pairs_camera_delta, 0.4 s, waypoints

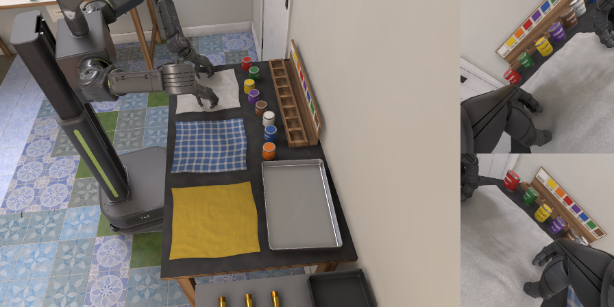R -100 -215 1426, 6 61 79, 99 -12 2, 35, tips 12 16 105, 17 60 106, 3 68 105, -10 55 102, -23 60 92. L -120 -364 1544, 6 62 79, -99 11 -2, 38, tips 13 -13 105, 18 -58 106, 3 -69 105, -10 -55 102, -23 -56 92. Base. Camera 998, -5 -61 -79

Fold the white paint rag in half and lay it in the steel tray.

R: position x=+0 y=+2 z=+2 rotation rx=-0.1 ry=-0.3 rz=+0.2 grip=-16 thumb thumb_x=+0 thumb_y=+9 thumb_z=-1 index index_x=+0 index_y=-1 index_z=+0 middle middle_x=+0 middle_y=+1 middle_z=+0 ring ring_x=+0 ring_y=-9 ring_z=+0 little little_x=+0 little_y=-9 little_z=+0 | L: position x=+0 y=+2 z=+2 rotation rx=+0.0 ry=-0.1 rz=+0.1 grip=-12 thumb thumb_x=+0 thumb_y=-9 thumb_z=-1 index index_x=+0 index_y=+3 index_z=-1 middle middle_x=+0 middle_y=+1 middle_z=+0 ring ring_x=+0 ring_y=+8 ring_z=+0 little little_x=+0 little_y=+8 little_z=+0
